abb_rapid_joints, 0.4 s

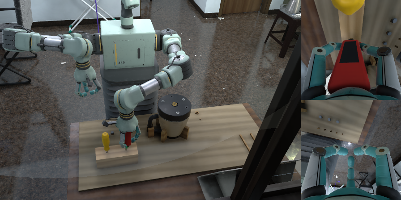R joints 128 50 -105 131 -95 104 -32, 343 -217 276, 0 0 -100, -24 -97 0, 17, tips 0 -17 132, 14 8 132, -14 8 132. L joints 101 1 -105 72 -103 95 -109, 536 -58 150, 1 -1 -100, -86 -52 0, 38, tips 0 30 145, 27 -16 146, -16 -12 146. Torso joints 303. Base. Camera 1312 -103 1046, -75 14 -65, 16 99 3
T_ROB_R: MoveAbsJ [128.0,50.4,-104.9,131.0,-95.4,104.4,-32.4], vmax, fine, tool0;
T_ROB_R: g_MoveTo 17.0;
T_ROB_R: Set_thumb [0.0,-16.7,132.3];
T_ROB_R: Set_index [14.4,8.1,132.2];
T_ROB_R: Set_middle [-13.8,8.4,132.3];
T_ROB_L: MoveAbsJ [101.2,0.5,-104.9,71.7,-103.3,94.5,-108.9], vmax, fine, tool0;
T_ROB_L: g_MoveTo 37.9;
T_ROB_L: Set_thumb [0.0,29.9,145.3];
T_ROB_L: Set_index [26.6,-15.8,145.5];
T_ROB_L: Set_middle [-15.8,-12.2,145.9];
Set_torso [302.8];
Set_base [0.0,0.0,0.0];

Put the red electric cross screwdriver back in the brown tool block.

T_ROB_R: Set_index [14.6,8.1,132.1];
T_ROB_R: Set_middle [-13.9,8.4,132.2];
T_ROB_L: MoveAbsJ [101.3,0.5,-104.9,71.6,-103.3,94.6,-108.9], vmax, fine, tool0;
T_ROB_L: g_MoveTo 55.0;
T_ROB_L: Set_thumb [0.0,39.6,145.3];
T_ROB_L: Set_index [34.5,-19.9,145.8];
T_ROB_L: Set_middle [-27.9,-18.1,146.0];
